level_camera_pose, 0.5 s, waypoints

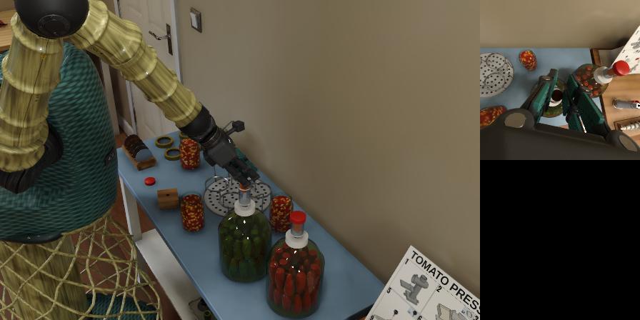R 7 811 1142, 58 81 11, 18 0 -98, 20. Camera 1911, -1 56 83, 100 2 0
R502703535558581511518500402020

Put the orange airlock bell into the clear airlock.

R502705536558581511518500402000
